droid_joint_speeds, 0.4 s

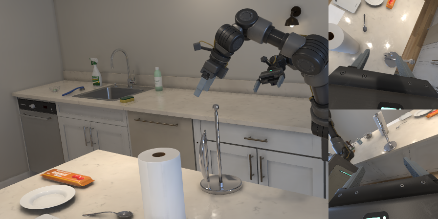R joints 91 34 -54 104 -56 35 -79, 471 -26 1212, -18 91 -37, 97 9 -23, 110. L joints 13 143 0 80 -74 46 -71, 376 619 1343, 52 12 -84, 24 -97 1, 74. Torso joints 664. Camera -540 1865 1670, 64 -73 -24, -76 -64 -9

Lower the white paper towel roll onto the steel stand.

[0.00, 0.00, 0.00, 0.00, 0.00, 0.00, 0.00, 0.00, -0.33, 0.03, -0.53, -0.83, 0.10, 0.35, -0.48, 0.33, 0.000]
